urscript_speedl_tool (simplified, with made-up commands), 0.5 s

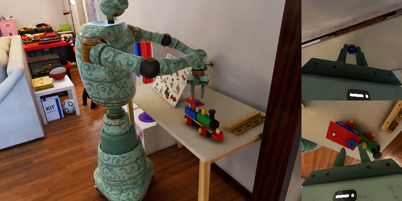R 222 520 1135, 0 100 0, 93 0 -38, 39. L 366 667 1685, 12 99 0, -3 0 -100, 26. Base. Camera 711, -3 43 90, 100 6 0

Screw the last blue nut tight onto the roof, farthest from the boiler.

right: speedl(in_tool([-0.184, -0.110, -0.042, 0.00, 0.00, 0.00]), a=5)
right: rq_move(165)
left: speedl(in_tool([0.003, 0.187, -0.152, -0.01, -0.16, 0.19]), a=5)
left: rq_move(255)
set_base([0.000, 0.000, 0.000])
